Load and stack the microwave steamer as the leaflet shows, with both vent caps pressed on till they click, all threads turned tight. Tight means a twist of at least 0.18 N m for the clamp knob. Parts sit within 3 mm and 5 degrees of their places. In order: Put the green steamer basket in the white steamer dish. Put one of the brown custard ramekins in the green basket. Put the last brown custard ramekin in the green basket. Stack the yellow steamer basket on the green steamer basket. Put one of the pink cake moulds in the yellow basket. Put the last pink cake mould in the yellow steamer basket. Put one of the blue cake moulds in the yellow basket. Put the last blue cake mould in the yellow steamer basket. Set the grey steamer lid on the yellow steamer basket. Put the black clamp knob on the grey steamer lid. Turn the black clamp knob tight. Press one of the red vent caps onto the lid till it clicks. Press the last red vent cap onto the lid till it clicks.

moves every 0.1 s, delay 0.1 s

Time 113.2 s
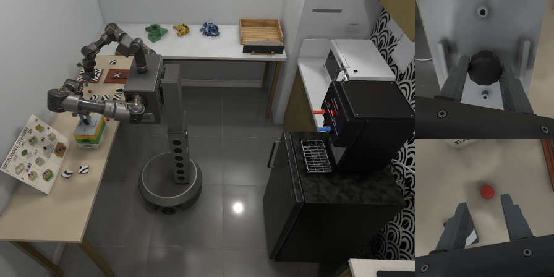C549 R258863701466594504513500599040e326769729 L296844580500600500408500539038e305749525

L500502500500552500500
L500502500500553500500
L500502500500553500500e502493504
L500502500500554500500
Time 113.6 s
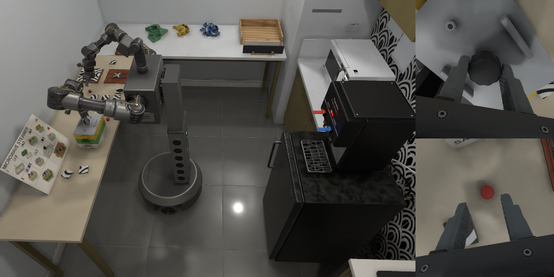C549 R258863701466594504513500599040e326769729 L296844580500600500460500592038e306745526

L500502500500555500500
L500502500500555500500e503492504
L500502500500554500500
L500501500500554501500
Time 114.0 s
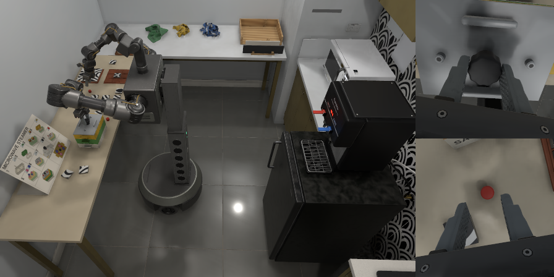C549 R258863701466594504513500599040e326769729 L296844580500600500537500593038e307742528

L499501500500554501500
L499501500500554500500e504491506
L499501500499555500500
L499501500499555501500
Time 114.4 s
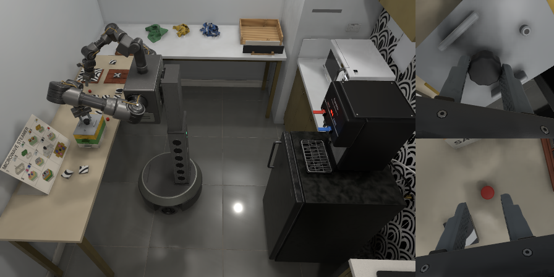C549 R258863701466594504513500599040e326769729 L296844580500600501592500539038e309739530

L499501500500553501500
L499501500500554501500
L499501500500554501500e500499502
L499501500500553501500
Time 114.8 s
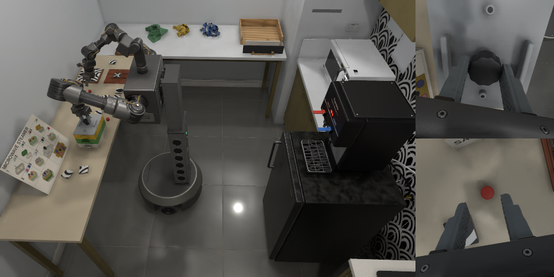C549 R258863701466594504513500599040e326769729 L296844580500600500593500462038e309737531

L499501500500553501500
L499501500500554501500
L499500500500554501500
L499500500500550501500
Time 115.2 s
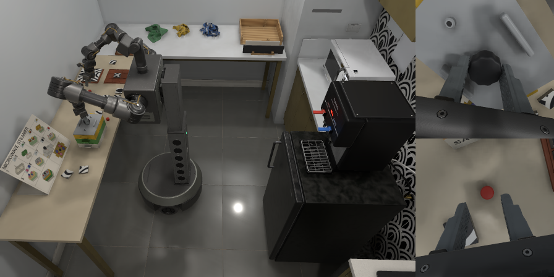C549 R258863701466594504513500599040e326769729 L296844580500600500539500408038e310735533

L499500500500532500500
hold
hold
hold
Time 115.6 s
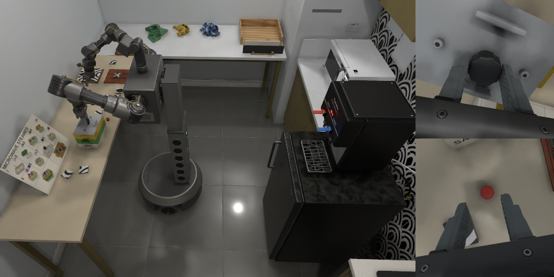C549 R258863701466594504513500599040e326769729 L296844580500600500511500401038e311734534

L499500500500500500510
L499500500500500500509
hold
hold
L501500500501488500500
